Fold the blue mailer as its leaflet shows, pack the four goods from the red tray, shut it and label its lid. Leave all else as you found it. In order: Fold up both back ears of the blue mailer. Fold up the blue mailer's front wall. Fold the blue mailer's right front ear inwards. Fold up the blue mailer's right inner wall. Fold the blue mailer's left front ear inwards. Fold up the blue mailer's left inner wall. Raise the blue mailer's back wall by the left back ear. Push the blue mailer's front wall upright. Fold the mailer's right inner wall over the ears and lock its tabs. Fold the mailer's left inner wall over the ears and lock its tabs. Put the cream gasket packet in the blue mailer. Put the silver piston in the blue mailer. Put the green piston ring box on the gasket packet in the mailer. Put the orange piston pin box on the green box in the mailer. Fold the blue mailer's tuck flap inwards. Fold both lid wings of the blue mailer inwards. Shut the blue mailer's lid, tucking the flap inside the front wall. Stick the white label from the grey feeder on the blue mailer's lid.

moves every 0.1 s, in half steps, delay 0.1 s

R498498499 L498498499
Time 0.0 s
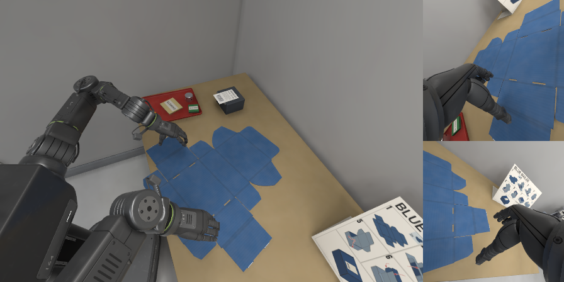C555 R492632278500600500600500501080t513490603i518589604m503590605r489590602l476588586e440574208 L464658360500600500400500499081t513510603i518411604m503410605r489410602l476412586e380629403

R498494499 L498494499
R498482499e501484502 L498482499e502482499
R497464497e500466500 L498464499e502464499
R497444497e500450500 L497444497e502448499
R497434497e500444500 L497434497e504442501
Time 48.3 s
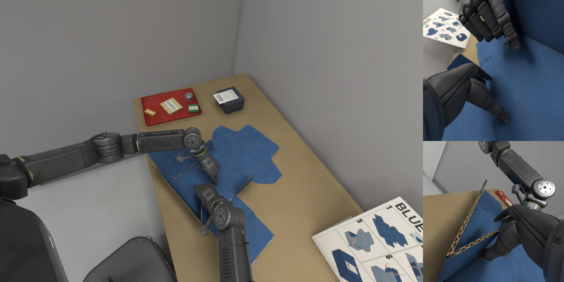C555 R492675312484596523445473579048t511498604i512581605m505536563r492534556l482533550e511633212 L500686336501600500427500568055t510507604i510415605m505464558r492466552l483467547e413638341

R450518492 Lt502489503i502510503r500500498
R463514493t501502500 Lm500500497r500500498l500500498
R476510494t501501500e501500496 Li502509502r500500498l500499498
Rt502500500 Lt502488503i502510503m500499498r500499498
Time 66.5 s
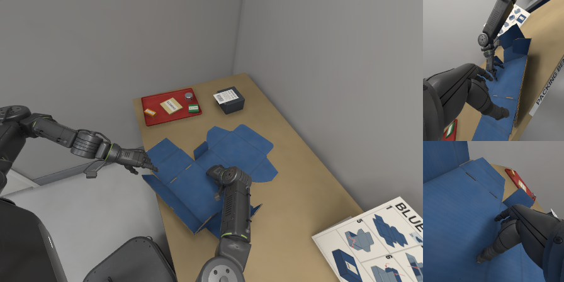C555 R506685332500600501438499579056t512492604i512584605m506537554r492536548l482534544e506622246 L444656328528596500404528501048t513502604i512420605m505464563r492466556l482467550e340623355

Rt500506502i500497501m500500501r500500501
Rt500505502i500498501m500500502r500499502l501499502
Rt500504501i500499500m500500503r500499503
Rt501506502i501497501m500500503r500499503l501499503
Rt501511503i501493502r500500501l500500501
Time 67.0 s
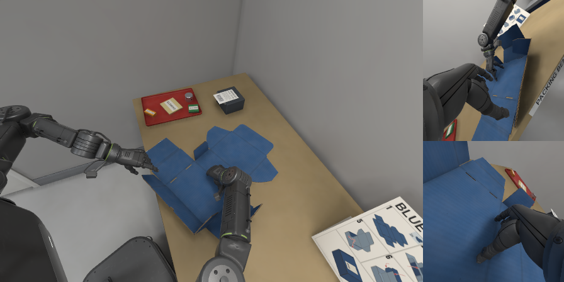C555 R506685332500600501438499579056t512491604i512583605m506537556r492535550l482534545e506622246 L444656328528596500404528501048t513502604i512420605m505464563r492466556l482467550e340623355

Rt501511503m500500499r500500499l500500499
Rt500512503i500491502m500500497r500500498 L504502499
Rt500513503i500490502r500500498
Rt500513503i500489502m500500498r500500498l500501498
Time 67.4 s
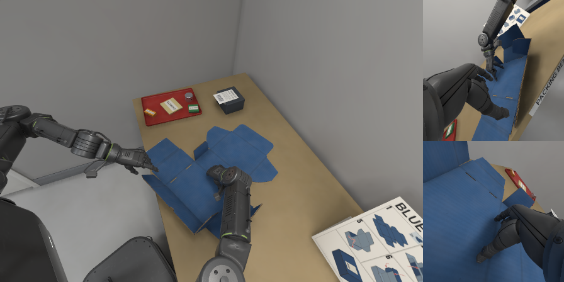C555 R506685332500600501438499579055t512492604i512583606m506537556r492535550l482534545e506622246 L444656328528596500404528501048t513502604i512420605m505464563r492466556l482467550e340623355

Rm500501498
Rr500501498
hold
L502506501
Rt501512503i501490502r499501499 L502534501500498500500
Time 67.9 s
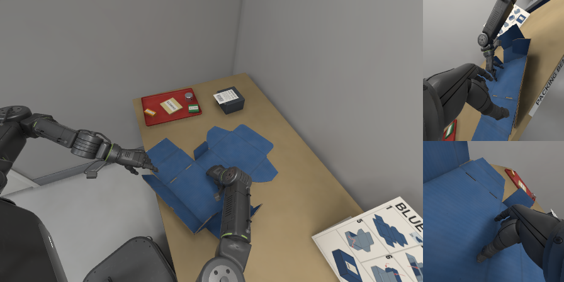C555 R506685332499600501438499579056t512493604i512584605m506538553r492536547l482535543e506622246 L444656327528596500404528501048t513502604i512420605m505464563r492466556l482467550e340623355

L502566501500494500500
L502584501500488500500
Rt501511502i501491502 L503586503500486500500
L507576511500484500500
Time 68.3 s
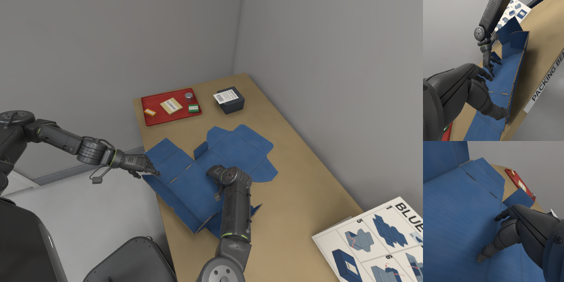C555 R506685332499600501438499579056t512493604i512584605m506538553r491536547l482535543e506622246 L444665327528596501404528498048t513502604i512420605m505464563r492466556l482467550e340627353

Rt500510502 L516568521500486500500
Rt500509502i500493501 L524560529501488502500
Rt500507502i500495501m500499501r500499501 L529552534
Rt500506502i500497501m500499502r500499502l500499501 L535540538
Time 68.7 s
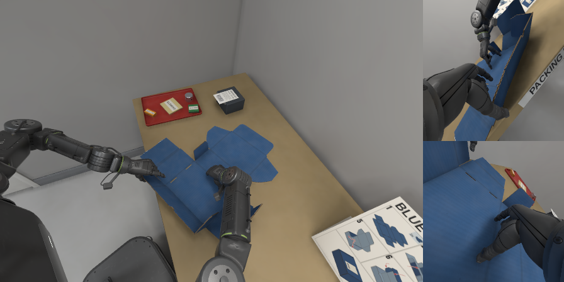C555 R506685332500600501438499579056t512492604i512584605m506538553r491536547l482535543e506622246 L447677331528596503404528490048t513502604i512420605m505464563r492466556l482467550e341634351

Rt500505501i500498501m500499503r500499503l500499502 L540526543500504500500
Rt501504501i501499501m500499504r500499503l501499503 L546508542500514500500
Rt501505502i501497501r500499503 L551490538500526500500
Rt501505501i501498500l501500502 L557478527500536500500
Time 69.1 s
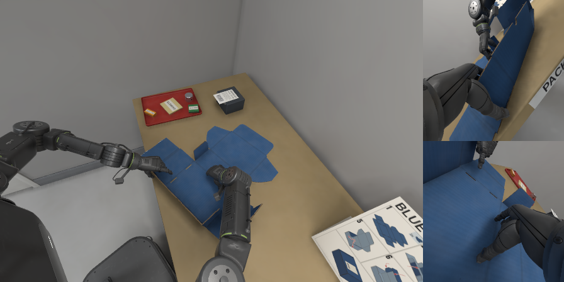C555 R506685332500600501438499579056t512492604i512584605m506537557r491535550l482534546e506622246 L453680337527596502404527494048t513502604i512420605m505464563r492466556l482467550e346637351

Rt500504501i500499500m500500502 L560470515500542500500
Rt500505502i500497501r500500501l500500501 L562470500500542500500
Rt500510503i500493502m500501500 L563472490500542500500t499499500
R501526496t500514503i500490502m500500498r500501498l500500498 L562476476500540500500
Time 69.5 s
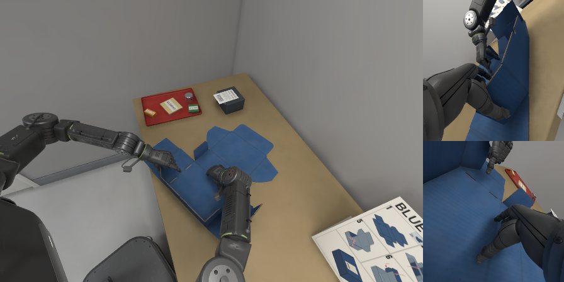C555 R506685332499600501438499579056t512491604i512583606m506536559r491534552l482534547e506622246 L462676339527596496405527516049t513503604i512420605m505464563r492466556l482467550e355632357

L557480466500540500500
Rm500500497 L551486458500538500500t499498500e566496508
Rr500501498l500501498 L545492451500536500500
Rt501512503i501491502m500500497r500501498 L539496444500532500500
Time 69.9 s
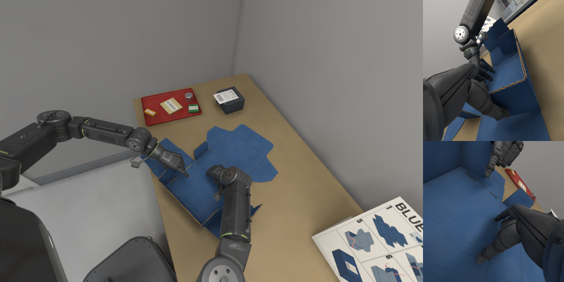C555 R506685332500600501438499579056t512492604i512584605m506537556r491535550l482534545e506622246 L471673333525596490411527537049t513503604i512420605m505464563r492466556l482467550e366632359

Rt501509502i501494501m500500498 L532502440498530501500
Rt501507502i501496501m500501499 L525508438498528501500
Rt500509502i500493501m500501501 L516514436500526500500t500498500
Rt500508502i500494502 L509520438500522500500
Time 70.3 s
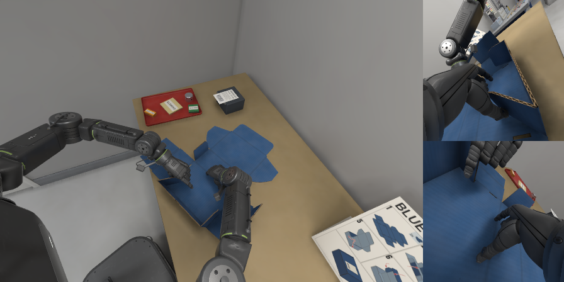C555 R506685332499600501438499579056t512492604i513584605m506537554r492536548l482535544e506622246 L476673323523596485419527551048t512502604i512420605m505464563r492466556l482467550e375633358

Rt500506501i500496501m500500501r500499501l501500501 L501524442500518500500
Rt500505501i500497501m500499502r500499502l501499502 L498524451
Rt500504501i500498500m500499502 L496524460500506500500
Ri500499500m500499503r500499503l500499502 L495518472
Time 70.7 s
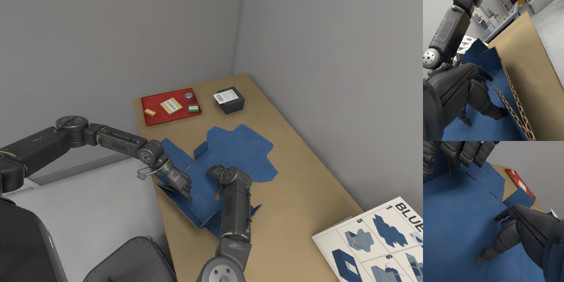C555 R506685332500600501438499579056t512492604i512584605m506537556r492535550l482534545e506622246 L476677314522596484424527559047t511501603i512420605m505464563r492466556l482467550e380636356

Rt500503501m500500503l500500502 L498512484
Ri500499500r500499502l500500502 L498506494
Rm500500502r500500502l500500502 L501502502t502501500
Ri500500501 L505488526498496501500
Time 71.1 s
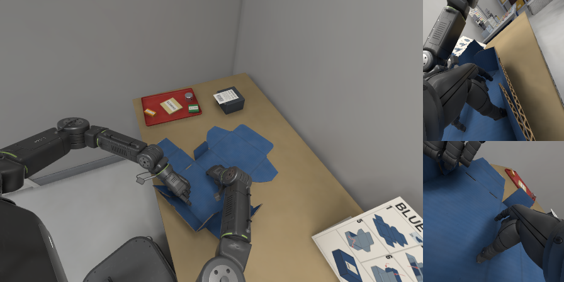C555 R506685332499600501438499579056t512492604i512585605m506537559r492534552l482534547e506622246 L475678311522596484424527560046t509501603i512420605m505464563r492466556l482467550e380637356

Rm500500502 L508474556498492501500
Rr500500501 L500466589499476498500
Rt500504501i500498500l500500501 L485468609500462500500
Rt500509503i500493502m500500499r500500499l501500500 L455476613500450500500t501500500
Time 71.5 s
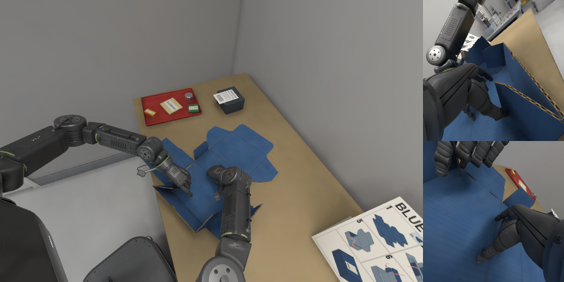C555 R506686332500600501438499579057t512491604i512584605m506537561r492534554l482533548e506622247 L476675320523596485420527554047t511501603i512420605m505464563r492466556l482467550e378635357

Rt500512503i500491502m500500497r500500498l500500498 L435482600500448500500
Rt501517503i501487502l501500498 L443490566500462500500t501501500e419470507
Rm500500497r500500498l500500498 Le455480503
Rm500500497r500500498l501500498 L490500511
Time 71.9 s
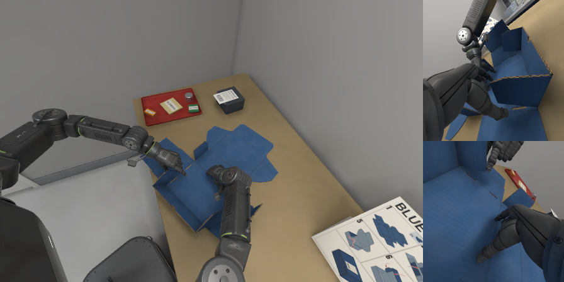C555 R506685332500600501438499579056t512492604i512584605m506537558r492534552l482533547e506622246 L467671336526596491409528532048t512502603i512420605m505464563r492466556l482467550e364630359

Rt501513503i501489503r500500498 L501502502500498500500
Rt501510502i501492502m500500497r500500498l500500498
Rt500508502i500494502r500501498
Rt500507501i500495501m500501499l500501499
Rt500506501i500496501m500500501r500501500l500501500 L488504526501506504500t500496496i500505493
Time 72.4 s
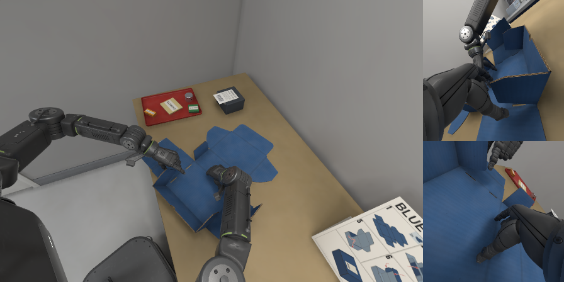C555 R506685332500600501438499579056t512492604i512585605m506537555r492534549l482534545e506622246 L466671336526596492409528530048t513502603i512420605m505464563r492466556l482467550e362629359

Rt500505501i500497501m500500502r500500501l500500501 L461506572505516511500t500491491i500511487
Rt500504502i500498501m500500503r500500502l500499502 L437506616506526517500t500488492i500509494
Rm500500503r500499503l500499502 L423504640509534518500t500488499i501508501m500500498r500500498l501500499
Rt501503501i501499500m500500503l500500502 L420504645508536516500t500500497i500500497m499500500r500500499l501500500
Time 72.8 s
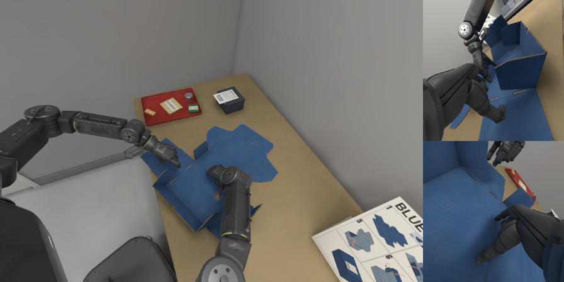C555 R506685332500600500438499579056t512492604i512585605m506537556r492535550l482534545e506622247 L461672345521597492410522537035t513494597i512430595m505464563r492466556l482467550e359626360

Rt501505502i501497501r500499502l500500502 L419508641508536516500t500500495i500500495m499500500r499500500
Rt501510503i501493502r500500501 L430520619506528515500t500496498i500504498m500500499r500500499l500499500
Rt500514503i500489502m500500498r500501498l500500499 L445536584t500502498i500498498m501500500r500500501l500500501
Rt500514503r500500498l501501498 L462552551t500500498i500499499
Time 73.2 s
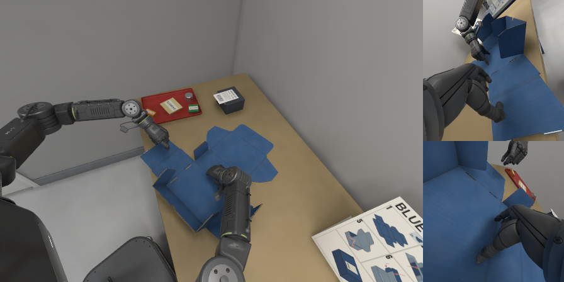C555 R506686332500600501438499579056t512491604i512584605m506537559r492534553l482533548e506622246 L448674368511599494417513554030t513490593i513431594m505463562r491466555l482467550e357624360

Rm500500497r500500498 L469562533t500494497i501505497m500500499r500500499l500500499
Rm500500497r500500498l501501498 L479552522t500502499i500499498m500500501r500500501l500499500
Rt501513503i501490503r500500498 L487534514t500499500i500501500r500499500l500500499
Rt501511502i501491502m500500498l500500498 Lt500504499i500496499r500500501l500500501
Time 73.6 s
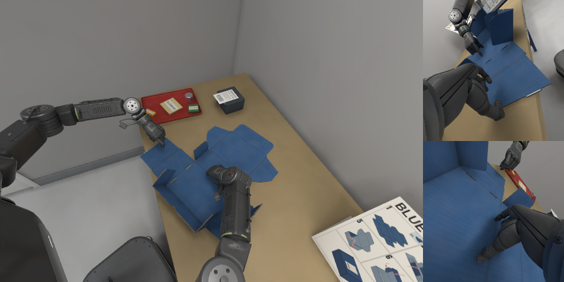C555 R506685332500600501438499579056t512492604i512584605m506537556r492534550l482534546e506622246 L441682375509599494419511557025t513487592i513435592m505463561r492466555l482467549e358627359

Rt501509502i501493502m500501498r499501498
Rt501513503i501490502
Rt501516503i501488502l500501499
Rt500513503i500491502r500501499
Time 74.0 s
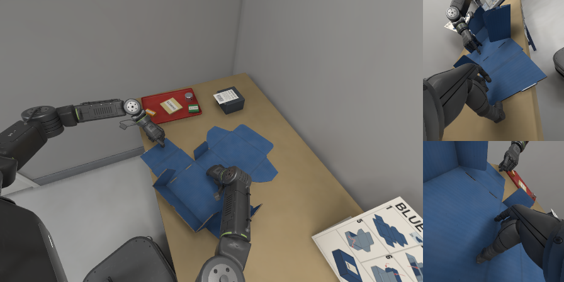C555 R506685332500600501438499579057t512491604i512584605m506538553r491535548l482534544e506622246 L441684376509599494418511557031t513491591i513431591m505464563r492466556l482467550e358627359

Rt500510503i500492502
Rt500508502i500494501m500500501 L502504499
Rt501509502i501493502r500500501l500499501 L504516499
Rt501513503i501490502 L503528497
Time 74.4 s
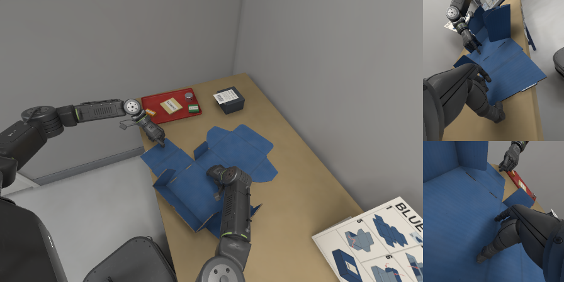C555 R506686332500600501438499579056t512492604i512584605m506538553r492536547l482535543e506622246 L441684376509599494418510557031t513491591i513431591m505464563r492466556l482467550e358627359

Rt501514503i501490502 L505530497
Rm500500499r500501499l500500499 L509526494
Rt500513503 L513516488500502500500e508504500
Rt500511502i500491502l500501499 L515508486e509496504
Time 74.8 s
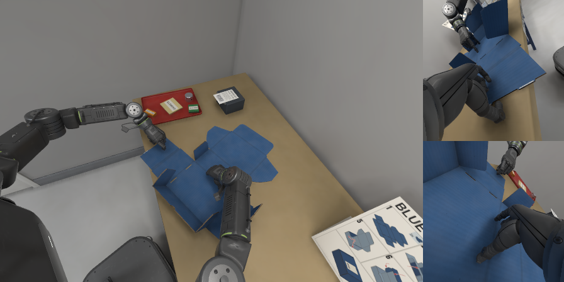C555 R506685332500600501438499579057t512492604i512585605m506538554r492536548l482534543e506622246 L441688376509599494418510557031t513491591i513431591m505464563r492466556l482467550e359629359

Rt501509502i501493502 L515508486e506502500
Rt501509502i501493502r500499501 L514508490e506502500
Rt501508502i501494501m500500501l501499501
Rt501507502i501496501m500499502r500499502l501499502 Lt501500500
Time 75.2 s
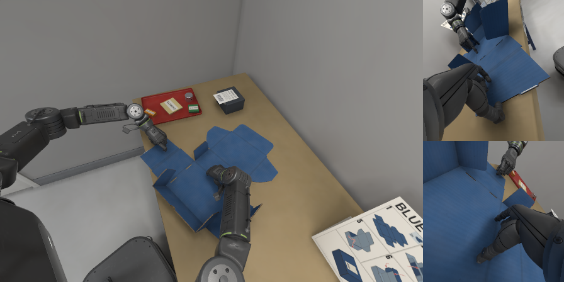C555 R506685332500600501438499579057t512492604i512584605m506538553r492536547l481535543e506622247 L443688374508600495419510557032t512491591i513431591m505464563r492466556l482467550e360629359

Rt501506502i501498501m500499503r500499502 L507506496497500497500
Rt501505501i501499500m500499503r500499503l500499502 L505502497495500495500t501499500
Rt501510502i501495501m500500503l500499502 L505496497493500489500
Rt501514503i501490502m500500501r499500500l500500501 L503492497491500488500t501498500
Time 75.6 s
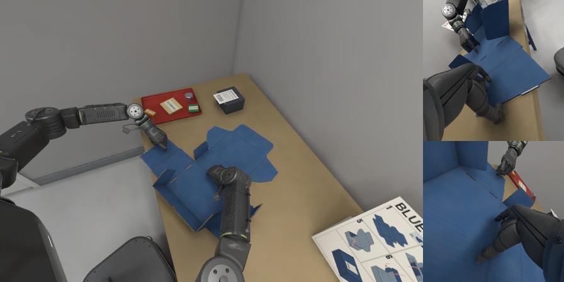C555 R506686332500600501438499579057t512491604i512583605m506537556r492535550l482534545e506622246 L443688374510599494419511557032t512492591i513431591m505464563r492466556l482467550e360629359

Rt501516503i501490502m500501498r500501498l500501499 L503486497487500483500
Rt501512503i501493502m500500497 L503480497485500481500
Rt501510502i501496501l500501498 L505476497484500479500t501497499
Rt501508502i501498501l501500500 L505476495487500483500
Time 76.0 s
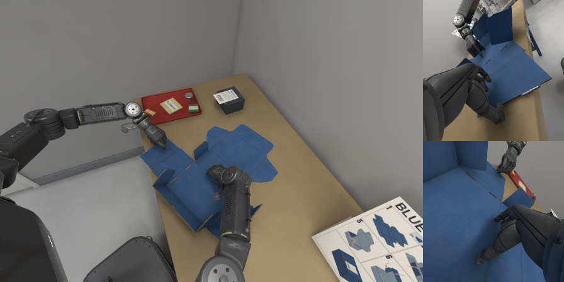C555 R506685332500600501438499579057t512491604i512583606m506537555r492535549l482534545e506622246 L443686374519597487420523556033t513493592i513431591m505464563r492466556l482467550e358630358

Rt500506502i500499501m500500502r500500501 L509474494491500488500t501496498
Rm500500503r500499502l501499502 L510472491
Rt500505501i500499500m500500504r500499503l500499502 L513468488t501495498
Rt501504501i501499500l500499503 L517464485
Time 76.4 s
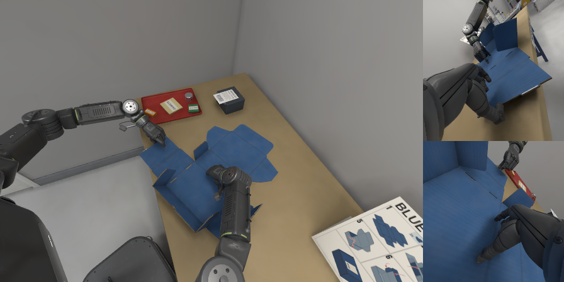C555 R506685332499600501438499579057t512491604i512584605m506537557r492535550l482534545e506622246 L443681374525595483422530555033t513493592i513431591m505464563r492466556l482467550e357630358

Rm500500502r500500502 L522460480
Rt501504501i501500500m500500502r500500502 L528456474t501495498
Rl500500501 L537452466
Rt501503501 L545452459
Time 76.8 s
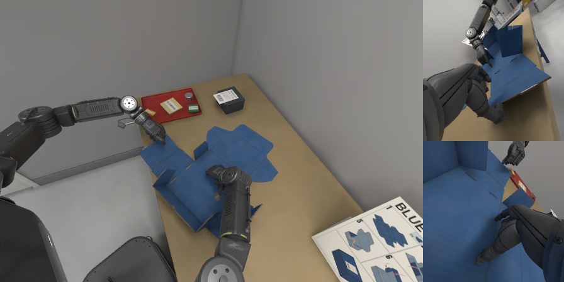C555 R506685332500600501438499579057t512491603i512584605m506537559r492535553l482533548e506622246 L445674372525595483422530555032t513492591i513431591m505464563r492466556l482467550e356627359

Rm500500501l500500501 L553458451
Rr500499501 L560468445e524496506
L564480442e531498507
Rm500500501 L565490442t501501500
